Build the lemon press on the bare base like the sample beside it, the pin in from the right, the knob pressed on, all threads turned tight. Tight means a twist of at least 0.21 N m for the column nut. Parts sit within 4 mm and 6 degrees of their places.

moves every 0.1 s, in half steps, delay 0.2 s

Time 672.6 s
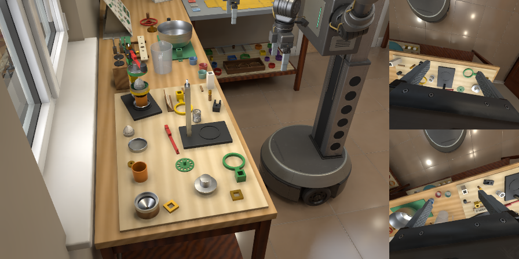C539 R540671667500600500512500401110e589589717 L577671561500600500512500401110e640591553

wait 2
L503498497
L504496491500502502500
L508492483501502506500
L514492476500502508500
L519490471500504508500
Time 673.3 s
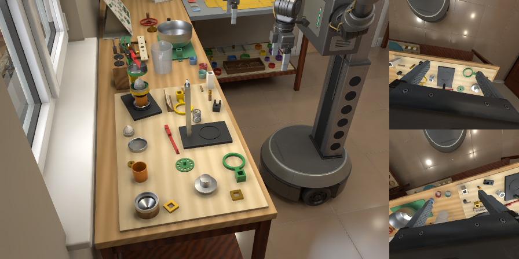C539 R540671667500600500512500401110e589589716 L577671560499600500511500401110e640591553

L522488466500506510500
L523488462501506513500e556510480
L525490461501508515500e563514477
L530494460501510515500e565520474
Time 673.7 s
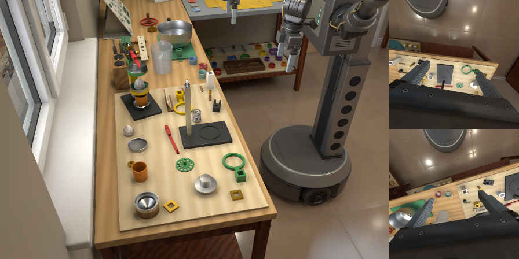C539 R540671667500600500512500401110e589589716 L581668554492600500508501400110e648593549

L530498458500512516500e568530470
L530502458500512518500
L530506460500514518500
L528512465500518518500
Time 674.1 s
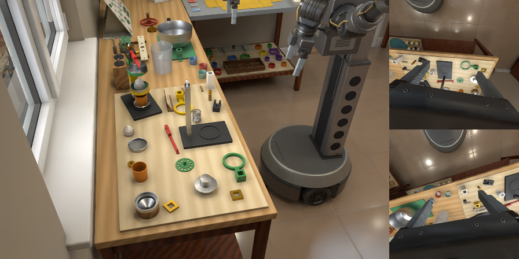C539 R540671667500600500512500401110e589589716 L586668545481598502501503400110e661597543

L523518470499520520500e563560467
L517522477499524520500
L511526486499526520500
L501530494499530522500
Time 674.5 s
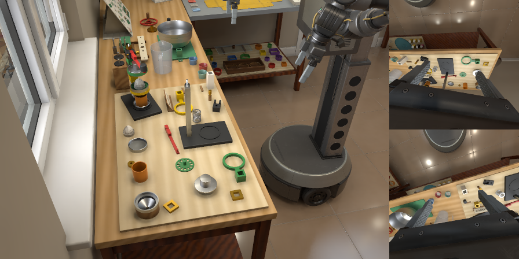C539 R540671667500600500512500401110e589589716 L591670538468595506488502401110e675609536

L493532503497532524500e526588467
L483532511494534525500e513592468
L473530520492536525500e501592469
L463526528488540524500e486584472
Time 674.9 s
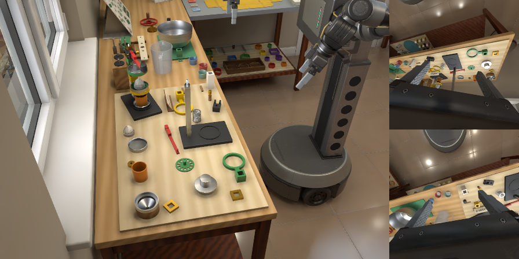C539 R540671667500600500512500401110e589589716 L591677538453587514464496407110e684629528

L455520537486542526500e473580475
R500500502 L449514544484542527500e464576479
L443506553481542529500e453568483
L436500557477544528500e440556484
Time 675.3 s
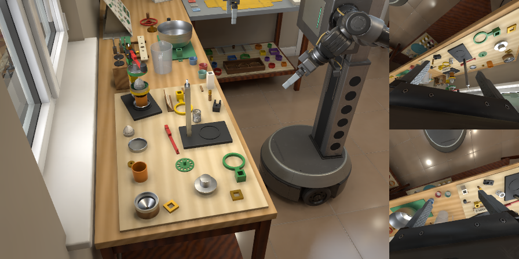C539 R540671667500600500512500401110e589589716 L584681544445581520444482419110e681642524

L428494564477548528500
L420494574477552530500e418542492
Re498500500 L412492582477552530500e406530497
Re496502499 L408490588475552529500e399514504
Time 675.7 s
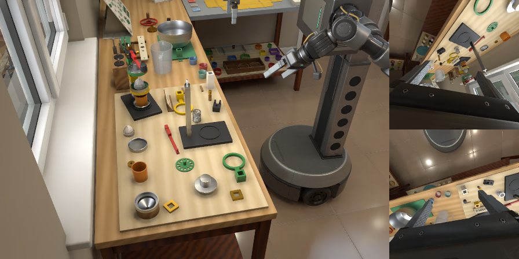C539 R540671667500600500512500401110e589589717 L570681555437573528427459445110e669654521

L404482595471556530500e391498510
L410478598469554530500e392488514
L425478587469546528500e410478518
L438476582468542525500e417472520
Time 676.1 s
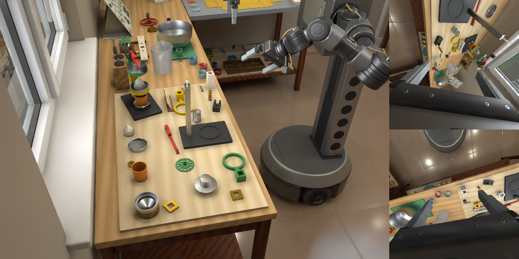C539 R540671667500600500512500401110e589589717 L552679573436566539424437483110e649658521

L446474574468538525500e427466522
L452474567470534524500e435462526
L458474560470532522500e440462527
L466480552473526519500e451464526
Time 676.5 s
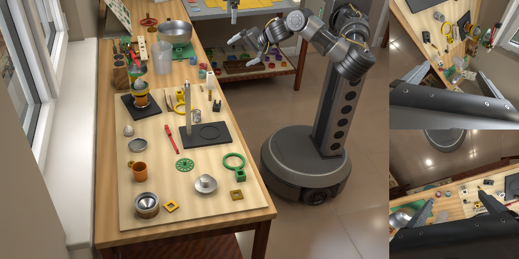C539 R540671667500600500512500401110e589589717 L539674589437564543437425519110e632652525

L471482545476522517500e462466522
L478484534480518514500e471468520
L484486527483514511500e476474517
L487490520488510508500e483480512
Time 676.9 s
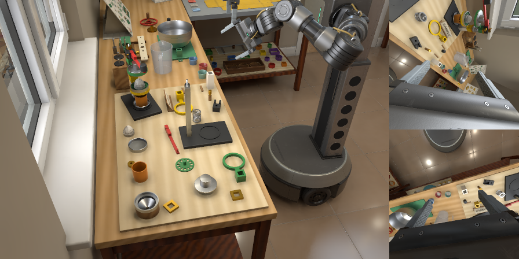C539 R540671667500600500512500401110e589589717 L532670599436564543453424544110e621645530

L493494513492506506500e490486510
L497496505495504503500
hold
L500500500500500500500
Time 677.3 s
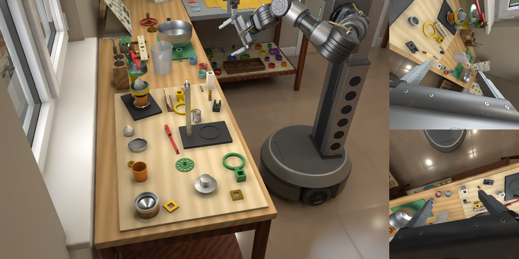C539 R540671667500600500512500401110e589589717 L530669603436564542460425553110e618641533

L500500500
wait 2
B500500505
B500500514
B500500524
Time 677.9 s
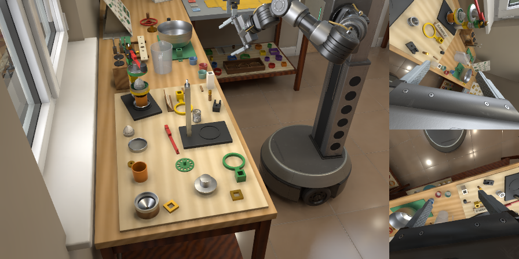C539 R540671667500600500512500401110e589589717 L530668603436564542460425553110e617640533

L503500497 B500500534
R503500497 B500500543
R501500496 B500500552
L502498498 B500500559
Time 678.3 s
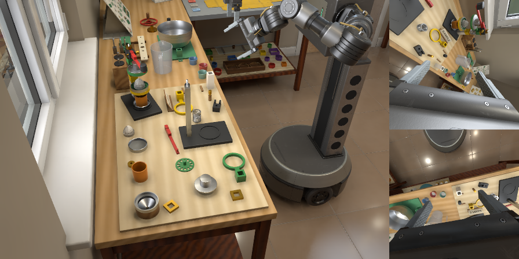C539 R541671657500600500520500402110e587589712 L537669592433564537456425550110e627640530

B500500567
L502498498 B500500572
R504498499 B500500575
B500500579
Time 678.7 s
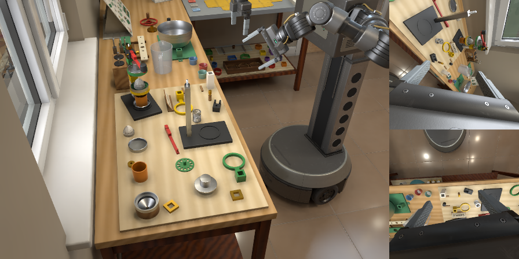C539 R548671634500600500537500407110e583589696 L555668569427564524447425541110e654640525

B500500583
L502500500 B500500584
B500500583
B500500581
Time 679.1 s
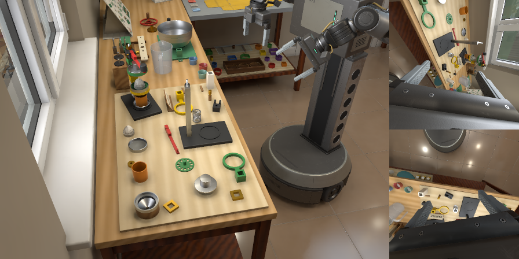C539 R563671606500600500558500418110e582589676 L585668545424564506439425528110e690640525

B500500579
B500500576
B500500570
B500500564
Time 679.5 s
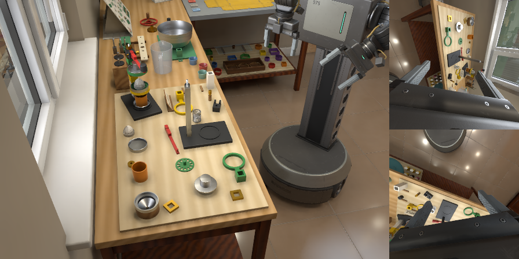C539 R584671583500600500575500434110e586589655 L620669528424564488435425512110e727640534

R498500502 B500500558
L498498502 B500500549
B500500541
L496500501 B500500531
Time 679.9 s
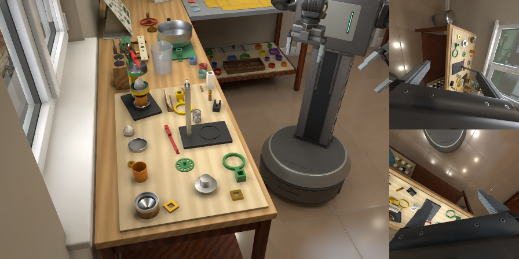C539 R606671567500600500587500451110e594589636 L652668521428564473434425499110e759640551

R496500501 L496500501 B500500521
L496500501 B500500511
R496500501 L496500501 B502500503
L496500501 B508500500
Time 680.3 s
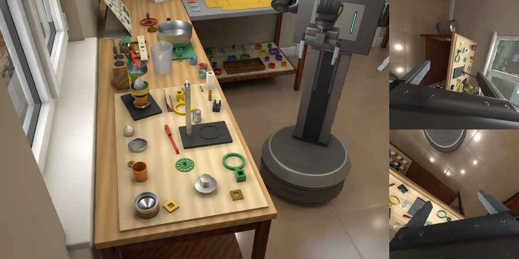C539 R613671563500600500590500457110e598589631 L662668521430564468434425495110e768640557

B517500499
B527500500
B536500500
B544500500
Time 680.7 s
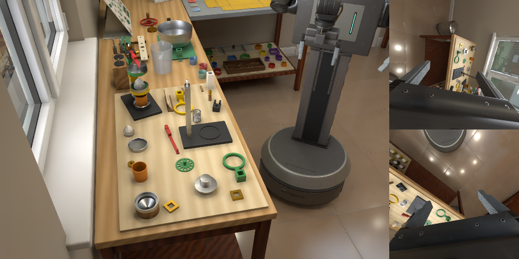C539 R611671558500600500590500457110e595589625 L659668516430564468434425495110e765640551

B551500499
B557500499
B561500500
B566500500
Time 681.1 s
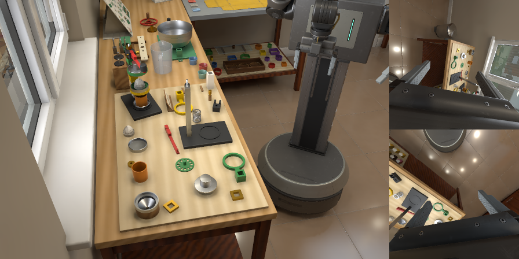C539 R603671542500600500590500457110e588589612 L651668499430564468434425495110e758640538

B570500500
B571500500
B572500500
B571500500
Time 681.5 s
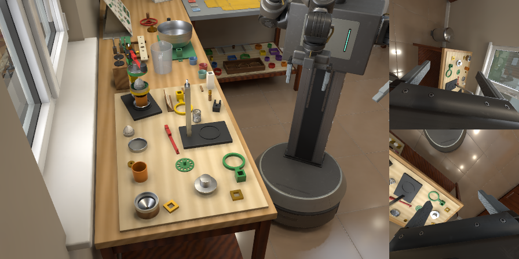C539 R590671516500600500590500457110e576589587 L639668473430564468434425495110e746640513

B569500500
B565500500
B560500499
R501498504 B555500500
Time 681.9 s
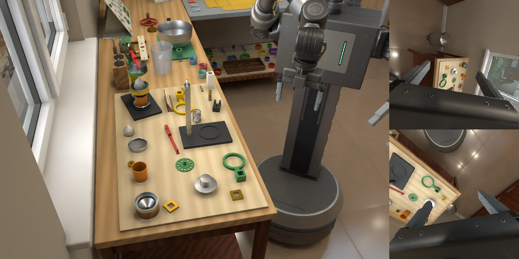C539 R577671489500600500590500457110e563589560 L626669446430564468434425495110e733640486

B549500500
B542500500
B534500500
B525500500
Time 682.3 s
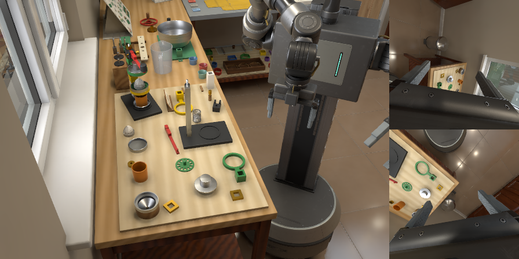C539 R568671469500600500590500457110e553589539 L616669426430564469434425495110e723640464

B515500500
B506500499
B501500495
B500500486
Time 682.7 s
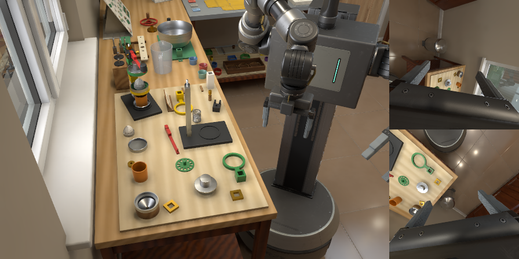C539 R563672460500600500590500457110e548589529 L612669417430564469434425495110e718640454

B500500475
R494502499 L494502499 B500500464
L492502498 B500500455
L493498503 B500500447
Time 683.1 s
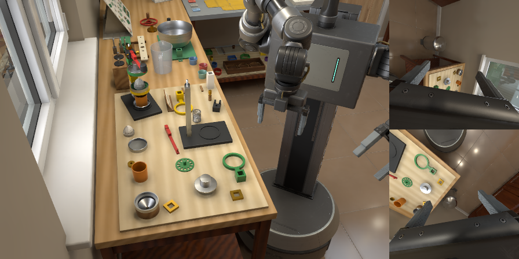C539 R558671464500600500588500452110e546589531 L605668418429564472434425498110e713640450

R499498504 B500500440
B500500432
R498500502 B500500427
B500500423
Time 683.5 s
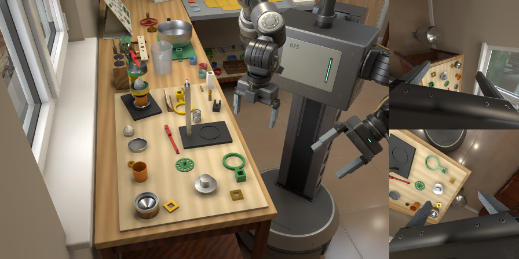C539 R540671476500600500579500439110e540589543 L578668424425564484434425509110e692640438

L498500502 B500500420
B500500418
R502498502 B500500417
B500500418
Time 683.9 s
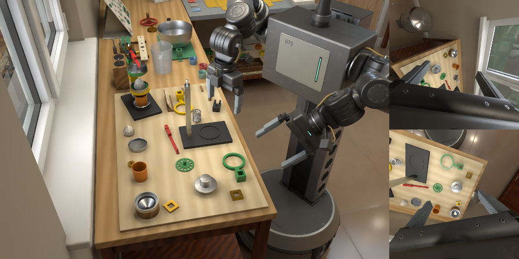C539 R518671497500600500563500422110e534589562 L543668437423564501438425524110e659640426

B500500420
B500500424
B500500430
B500500434
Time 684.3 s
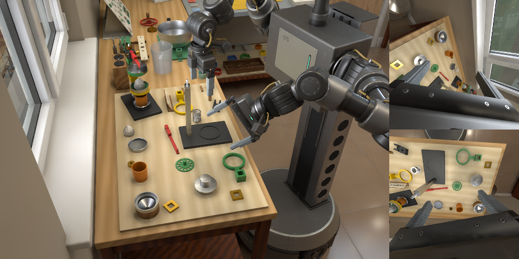C539 R501671524500600500543500410110e532589584 L512669460426564520445425538110e621640421

B500500441
B500500450
R500500498 L502500498 B500500459
B500500468
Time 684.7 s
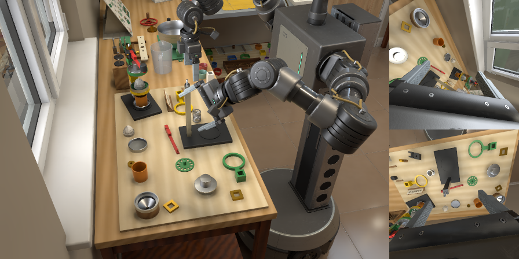C539 R494671548500600500525500403110e535589602 L492668483431564533453425547110e590640424

B500500479
B500500489
R503500497 L503498497
hold
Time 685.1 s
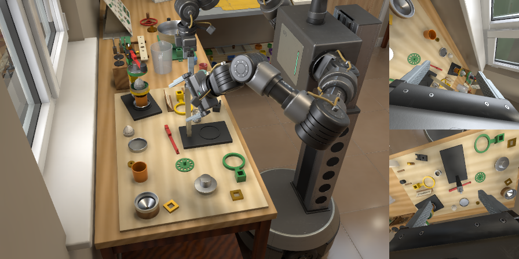C539 R491671558500600500517500401110e537589610 L484668494434564539457425551110e575640428

hold
hold
hold
R506502528496506499460
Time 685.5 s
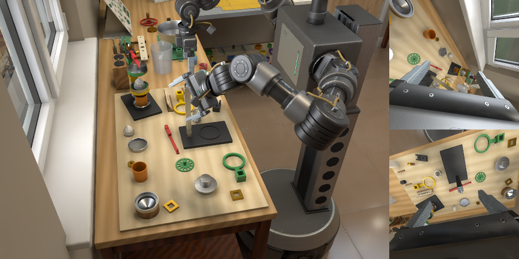C539 R492671558500600500517500401110e538589610 L485668494434564539457425551110e575640428

R512508554492514498460
R517520586485524494460
R520534603481532492460
R521546614478538489472
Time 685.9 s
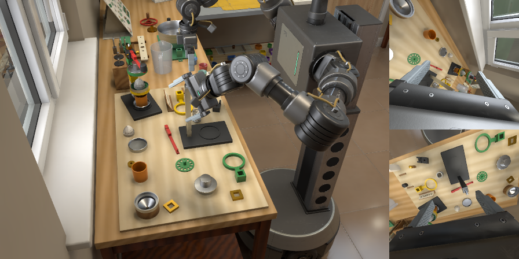C539 R493672564501600497510497401092e536587617 L485668493434564539457425551110e575640428

R524554612474542486500
R525558608473546484500e468560684
R525558606474548480500e471594692
R525560608473550475500e483616691
